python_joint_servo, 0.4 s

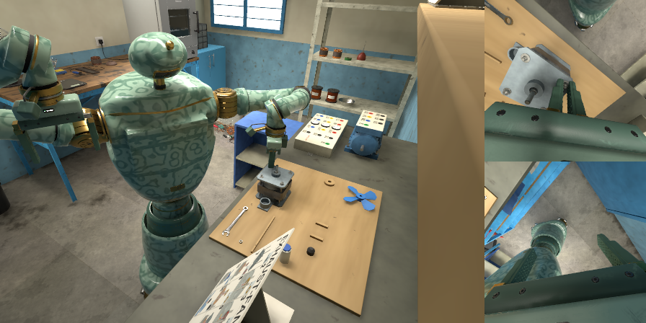R joints 154 64 -93 122 -105 148 -173, 318 -278 316, 0 0 -100, 0 -100 0, 110. L joints 105 77 -78 139 -121 122 -106, 352 299 116, 0 0 -100, -80 60 0, 9. Torso joints 238. Base. Camera 946 -193 633, -71 44 -56, 51 86 3
right.servo_j([2.690, 1.109, -1.618, 2.132, -1.829, 2.579, -3.011])
right.gripper.move(0.110)
left.servo_j([1.827, 1.337, -1.368, 2.418, -2.120, 2.137, -1.852])
left.gripper.move(0.009)
torso.move(0.238)
base.move(0.000, 0.000, 0.000)

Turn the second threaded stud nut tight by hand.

right.servo_j([2.691, 1.109, -1.618, 2.131, -1.830, 2.581, -3.012])
left.servo_j([1.858, 1.337, -1.396, 2.416, -2.111, 2.130, -2.047])
left.gripper.move(0.000)
